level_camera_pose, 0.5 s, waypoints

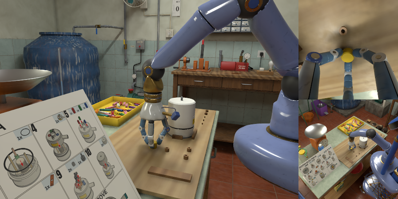R 16 335 722, 1 100 0, -93 1 -36, 24, tips 0 -22 146, 16 10 146, -17 10 146. Base. Camera 371, 0 25 97, 100 -1 0
R504584430501600500407501464024t500500500i500500500m500500500 B500500500

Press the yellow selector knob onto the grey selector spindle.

R504576430501600501407501464007t500513494i484490491m516491491
